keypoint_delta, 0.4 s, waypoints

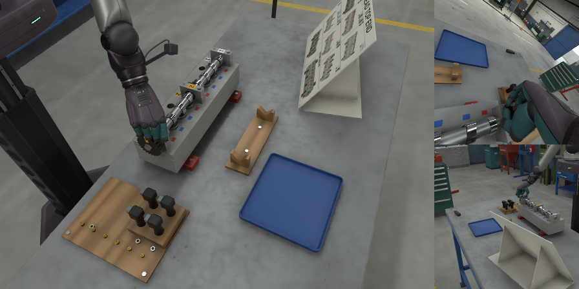R -166 566 509, 0 100 -2, 41 -2 -91, 0, tips 17 37 105, 18 57 108, 7 43 67, -10 40 59, -21 40 54. Base. Camera 1568, -4 76 65, 100 5 0

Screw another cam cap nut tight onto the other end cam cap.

R501500503506500499496499496t501506497i501493497m500500499r500500499l500501499 B500500499
